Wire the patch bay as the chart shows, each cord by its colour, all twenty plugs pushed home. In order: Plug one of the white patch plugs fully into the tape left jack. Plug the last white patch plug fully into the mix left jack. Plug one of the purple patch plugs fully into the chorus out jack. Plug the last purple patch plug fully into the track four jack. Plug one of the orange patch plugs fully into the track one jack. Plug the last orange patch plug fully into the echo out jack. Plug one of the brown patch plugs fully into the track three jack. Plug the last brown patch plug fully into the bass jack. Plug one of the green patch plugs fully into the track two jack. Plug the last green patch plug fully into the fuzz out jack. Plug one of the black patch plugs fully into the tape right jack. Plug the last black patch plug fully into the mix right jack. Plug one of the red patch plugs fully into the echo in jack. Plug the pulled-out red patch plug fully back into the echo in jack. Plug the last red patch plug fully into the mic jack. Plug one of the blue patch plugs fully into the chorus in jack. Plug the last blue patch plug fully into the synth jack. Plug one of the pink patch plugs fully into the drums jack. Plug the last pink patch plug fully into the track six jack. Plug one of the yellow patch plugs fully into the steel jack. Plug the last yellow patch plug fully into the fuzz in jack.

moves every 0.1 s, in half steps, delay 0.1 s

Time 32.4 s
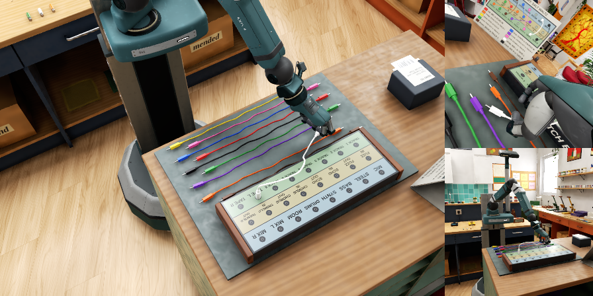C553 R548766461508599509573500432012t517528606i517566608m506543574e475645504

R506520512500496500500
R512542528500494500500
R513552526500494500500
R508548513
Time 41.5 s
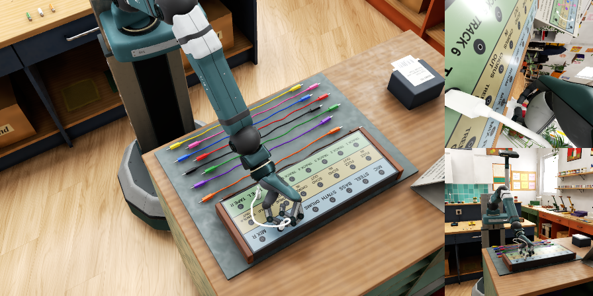C553 R516759381484565426598501480000t516537606i519560609m506545563e460660477

R498512503
R498512499
R496510495
hold
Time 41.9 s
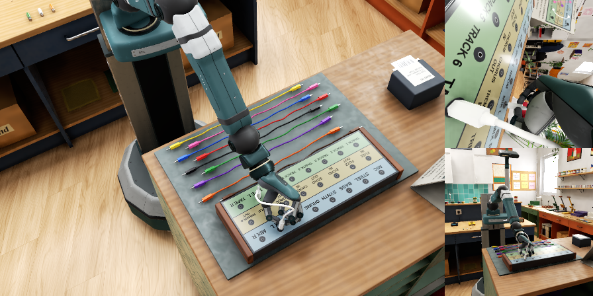C553 R516760382484566427598500479000t517537606i519560608m506545563e460661477

hold
hold
hold
hold
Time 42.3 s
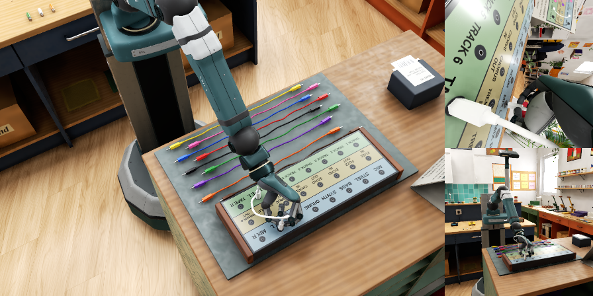C553 R515760381484566427598500479000t517537606i519560608m507545563e460661476

hold
hold
hold
R500504500
